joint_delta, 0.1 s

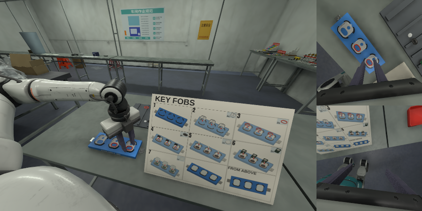R joints 130 51 -88 119 -50 106 -106, 300 -200 1072, 0 0 -100, 0 -100 0, 128. L joints 117 78 -115 134 -85 87 134, 315 306 860, 0 0 -100, 98 -18 0, 32. Torso joints 277. Base. Camera 145 47 1264, 70 44 -57, 53 -85 0

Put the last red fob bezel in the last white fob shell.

R500499500498500501500500 L550491476460529513434513 B500500500
